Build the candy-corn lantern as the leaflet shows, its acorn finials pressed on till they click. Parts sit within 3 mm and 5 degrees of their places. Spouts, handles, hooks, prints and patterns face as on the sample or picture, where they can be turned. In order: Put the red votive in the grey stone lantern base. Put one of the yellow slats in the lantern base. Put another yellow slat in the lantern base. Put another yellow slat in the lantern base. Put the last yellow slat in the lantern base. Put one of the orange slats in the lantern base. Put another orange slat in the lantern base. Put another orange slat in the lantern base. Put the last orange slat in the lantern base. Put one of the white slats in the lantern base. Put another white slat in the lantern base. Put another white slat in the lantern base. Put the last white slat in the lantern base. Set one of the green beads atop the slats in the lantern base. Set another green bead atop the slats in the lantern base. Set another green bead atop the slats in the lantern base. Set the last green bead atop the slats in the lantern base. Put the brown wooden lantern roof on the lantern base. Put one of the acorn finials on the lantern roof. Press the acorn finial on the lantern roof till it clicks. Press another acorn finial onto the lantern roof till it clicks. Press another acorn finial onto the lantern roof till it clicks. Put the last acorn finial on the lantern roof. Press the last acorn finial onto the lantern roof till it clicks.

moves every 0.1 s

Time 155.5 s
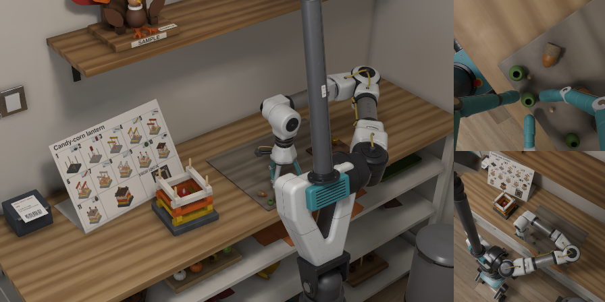C535 R545862706501600500545500589030t500479700i519511699m482511699e613788761

R499511498
hold
hold
Rt500503500i498499500m502499500
Rt500506500i496497500m504498500
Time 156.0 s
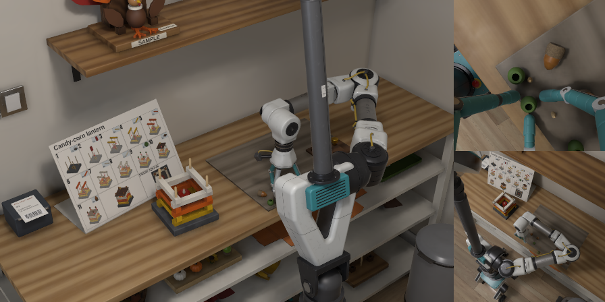C535 R545865706500600500544500590029t500480700i518511699m482511699e613790761

hold
Rt500505500i496498500m504498500
Rt500503500i496498500m504497500
Rt500501500i496498500m500499500
Rt500505498i495497498m505497498
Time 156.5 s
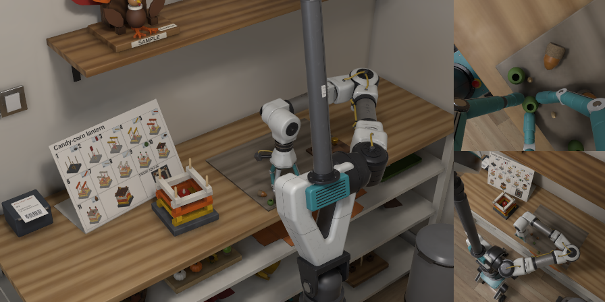C535 R545865706500600500544500590019t500486700i514508700m485508700e613790761

Rt500509497i490494496m510494496
Rt500511496i488493495m513493495
hold
Rt500509497
Rt500508497
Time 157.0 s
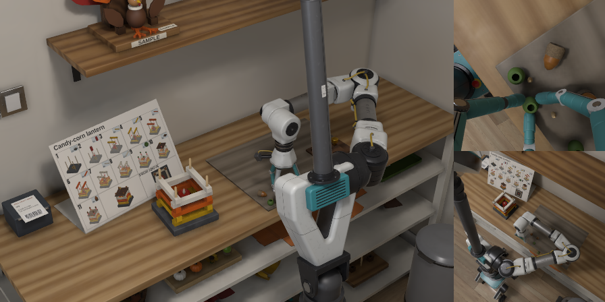C535 R545865706500600500544500590017t500488699i513508699m486508699e613790761

hold
hold
R500485499
R498470499
R488452498e497475497
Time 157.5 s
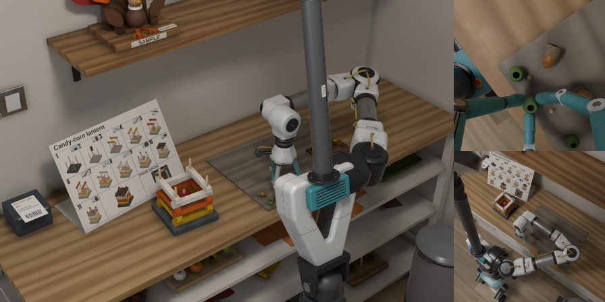C535 R544860706500600500544500590017t500487699i513508699m486508699e613788761

R476442496e481468495
R457441494500500500500e463466495
R442446491t500508498m513494495e448468493
R431454490e438472490
R425460490e434475486
